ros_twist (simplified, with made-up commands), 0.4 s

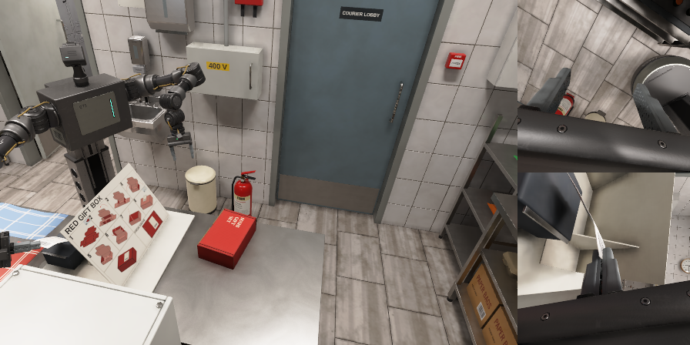R 593 -556 1050, 39 89 -24, -13 32 94, 0. L 526 180 1033, 21 -3 -98, -73 -67 -13, 80. Base. Camera 1661 -754 1930, -48 67 -57, 80 60 4

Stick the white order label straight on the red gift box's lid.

right_twist: {linear: {x: 0.003, y: 0.024, z: 0.049}, angular: {x: -0.02, y: 0.05, z: 0.03}}
right_gripper: {position: 0.003}
left_twist: {linear: {x: 0.000, y: 0.000, z: 0.000}, angular: {x: 0.00, y: 0.00, z: 0.00}}
left_gripper: {position: 0.080}
cmd_vel: {linear: {x: 0.000, y: 0.000}, angular: {z: 0.000}}
